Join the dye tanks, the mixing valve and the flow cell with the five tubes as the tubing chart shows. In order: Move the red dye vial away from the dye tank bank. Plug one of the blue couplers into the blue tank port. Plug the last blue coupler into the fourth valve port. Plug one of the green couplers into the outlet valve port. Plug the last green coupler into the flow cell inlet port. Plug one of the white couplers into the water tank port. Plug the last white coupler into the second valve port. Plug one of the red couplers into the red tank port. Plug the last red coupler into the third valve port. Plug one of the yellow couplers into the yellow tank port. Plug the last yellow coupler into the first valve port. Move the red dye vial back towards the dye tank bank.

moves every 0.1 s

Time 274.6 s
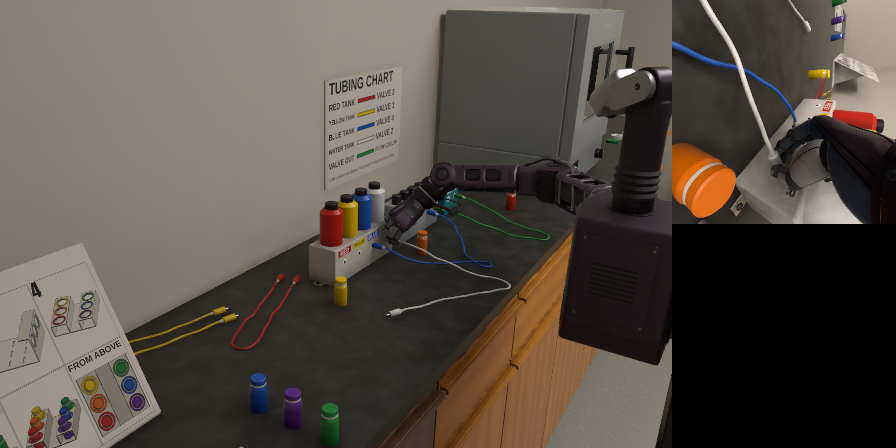C521 R536652626454575548444517419006t513530604i522549606m509549605r491536547l482535543e625607595

R504499496
R504499496
R504499496t504527488m496485492
hold
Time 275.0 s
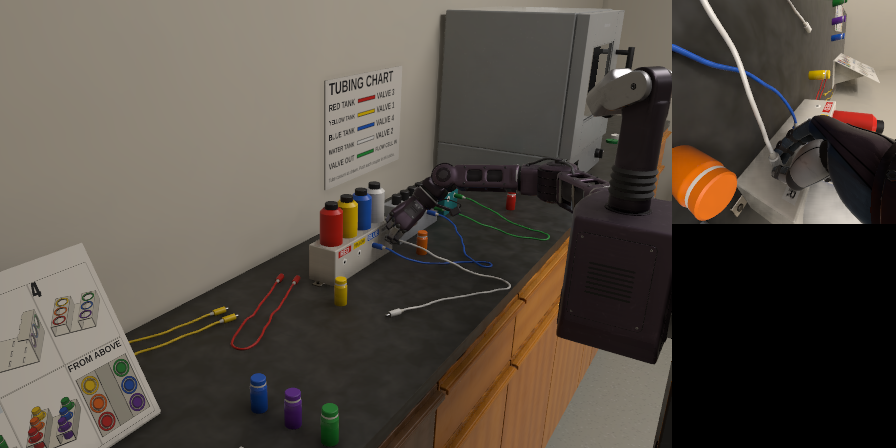C521 R537652626454575548444517419006t510530604i521548605m506548605r491536547l482535543e627607595

Rt506527487m498486492
Rt508527487m503489494
hold
hold
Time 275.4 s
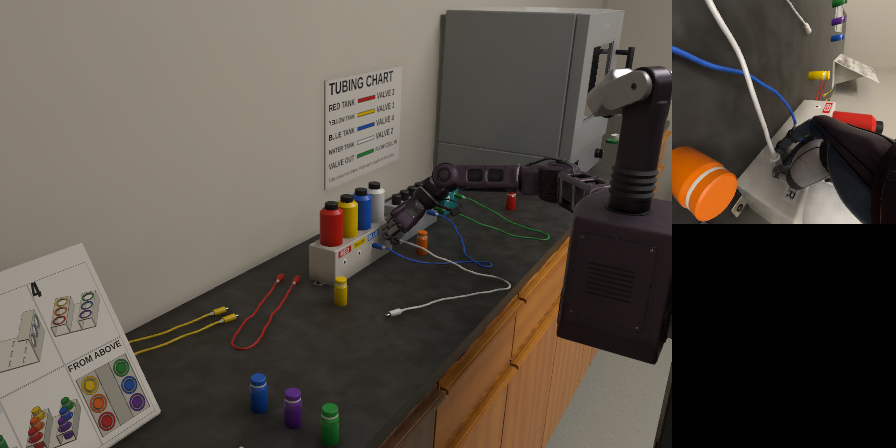C521 R537652626454575548444517419005t510531604i522549606m502547605r491536547l482535543e627607595

Rt503514495i497492497m502494497
R502499498t499500500i500499500m499500500
Rt500498500i500502500m498502500
R501499498t500496500i500504500m498504500
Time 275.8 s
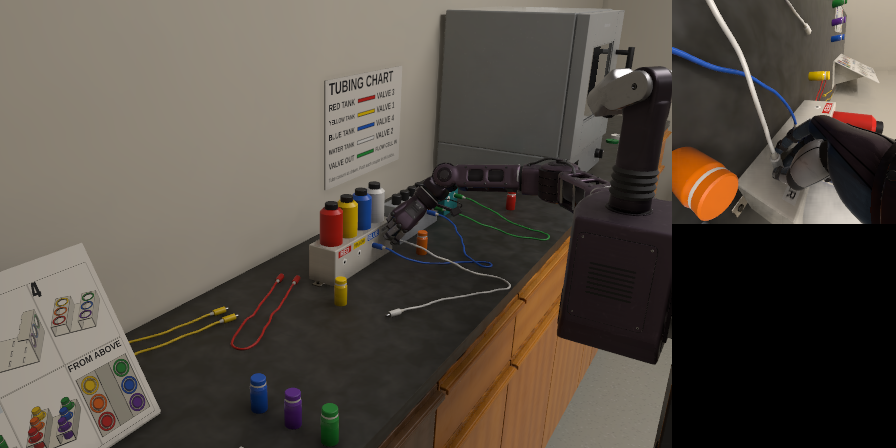C521 R537652626454575548444517419008t509529604i522550606m501548605r491536547l482535543e627607595

Rt502490500i500510499m499511500r500500501l500500501
R500498498t503488500i500512499m501510500r501497503l501498503
R502490497t502492500i499508499m503508500r500499504l500499503e503492501
R505481495t502496500i499503500r500498504l501498505
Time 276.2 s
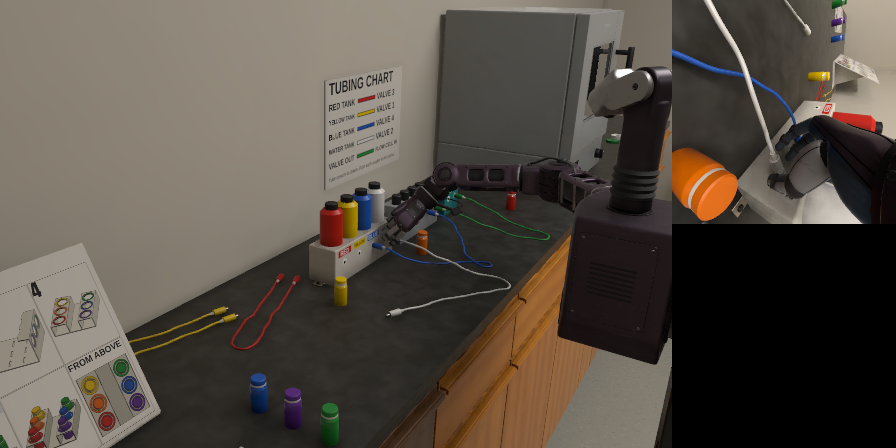C521 R538651625454575548444518419029t512518604i521561605m502559605r492534550l482534545e627606595

R507477494m503502500r500501504
R507479494i499499500m502501500r500499504l501499503
R504487496r500500503
Rl500500501
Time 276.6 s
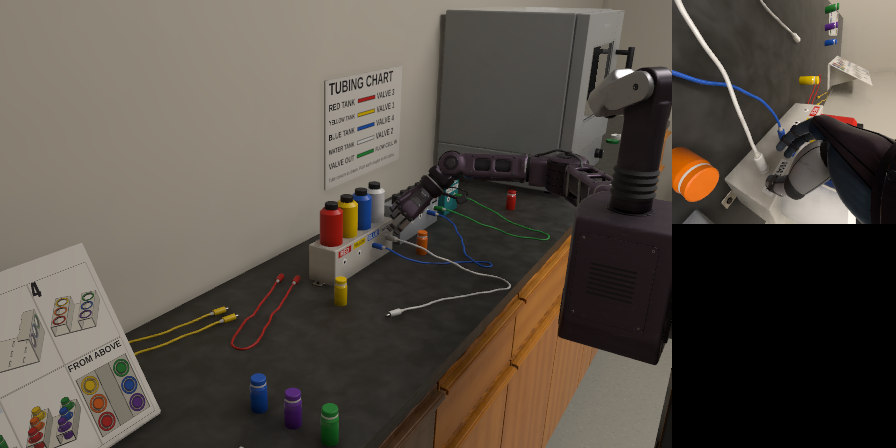C521 R540644624454575548444518419031t512517604i520561605m505561605r492534554l482532549e631602595

R500499499t500501500r500500501l500500501
R500499499
hold
R500502499t500503500i500499500m500499500
